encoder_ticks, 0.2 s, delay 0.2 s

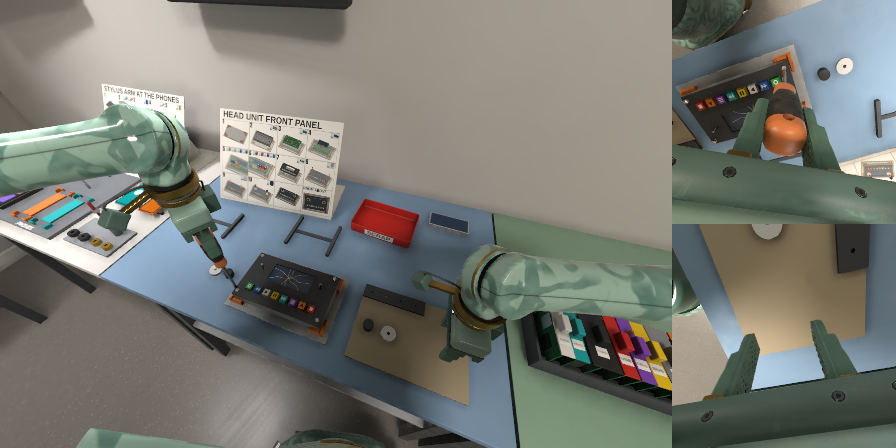R joints 80 51 -97 134 100 -101 41, 317 -185 96, -1 0 -100, 97 -25 -1, 52. L joints 102 63 -95 121 127 -107 46, 402 273 216, 0 -1 -100, 73 69 0, 31. Torso joints 354. Base. Camera 140 8 572, 69 7 -72, 10 -100 0
2954,2627,944,3576,3188,901,2515,52,3205,2761,972,3430,3491,825,2574,31,354,0,0,2048

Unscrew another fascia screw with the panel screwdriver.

2954,2626,944,3576,3187,901,2515,52,3126,2763,1065,3434,3498,769,1990,0,354,0,0,2048
